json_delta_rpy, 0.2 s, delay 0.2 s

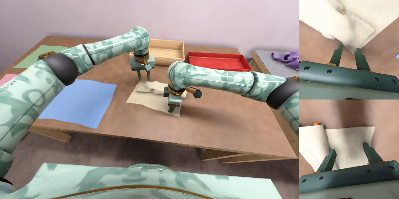R 450 -86 16, 6 -1 -100, -100 7 -6, 72. L 590 60 46, 0 -5 -100, -19 98 -5, 34. Base. Camera 169 4 480, 54 3 -84, 6 -100 0

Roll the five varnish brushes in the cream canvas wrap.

{"left": {"position": {"x": 1.3, "y": -1.3, "z": -9.0}, "rotation": {"roll": -0.2, "pitch": 0.0, "yaw": -0.8}}}
